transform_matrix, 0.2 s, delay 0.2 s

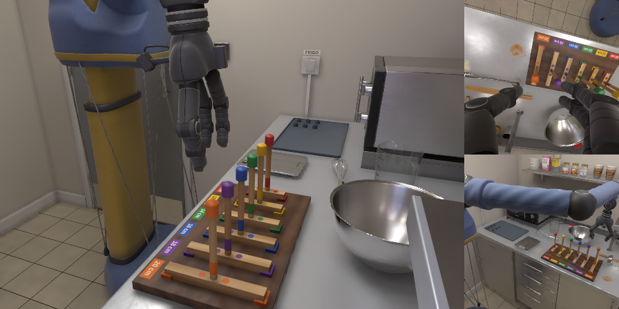R 626 -873 299, 11 3 -99, -8 100 3, 70, tips 0 -47 177, 15 45 178, -15 45 178. Base. Camera 808 -1372 498, -25 89 -38, 96 27 0
matrix: -0.991 -0.076 0.109 0.626 -0.073 0.997 0.033 -0.873 -0.111 0.025 -0.994 0.299; gripper: 0.070; thumb: 0.000 -0.047 0.177; index: 0.015 0.045 0.178; middle: -0.015 0.045 0.178
base: 0.000 0.000 0.000

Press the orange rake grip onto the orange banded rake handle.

matrix: -0.991 -0.076 0.107 0.619 -0.072 0.997 0.035 -0.863 -0.109 0.027 -0.994 0.318; thumb: 0.000 -0.047 0.176; index: 0.015 0.046 0.178
